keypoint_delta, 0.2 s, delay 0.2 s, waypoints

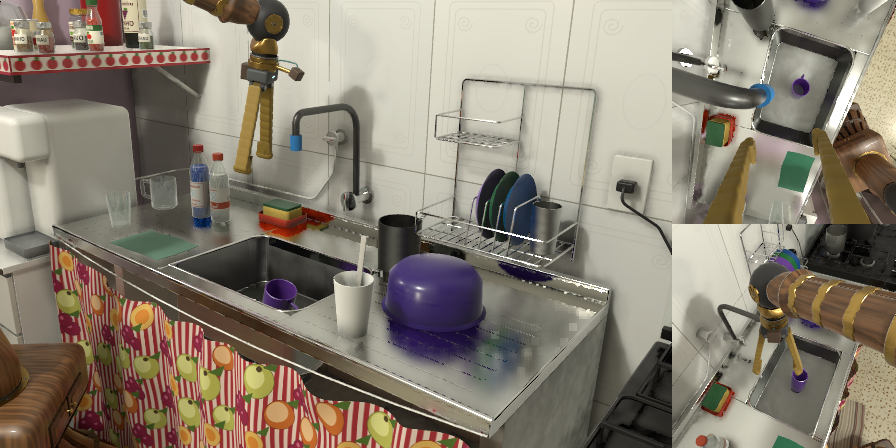R -192 329 1444, -14 99 9, -27 5 -96, 112. Camera 719, 0 32 95, 100 -1 0

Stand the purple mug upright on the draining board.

R507585443509496504470496519
